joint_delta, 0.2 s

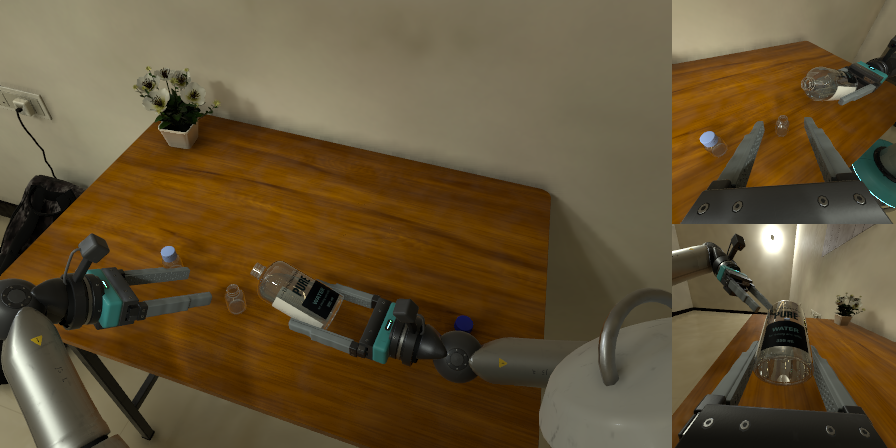R joints 76 -10 -104 84 -48 -15 -53, 308 387 832, 9 99 -7, 100 -9 0, 67. L joints -27 63 72 67 -70 103 -60, 264 556 861, 70 -50 -51, -51 -85 14, 59. Torso joints 45. Camera -63 228 1458, 64 20 -74, 32 -95 1

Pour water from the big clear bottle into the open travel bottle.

R499500502500498501499492 L503476464529485463429497
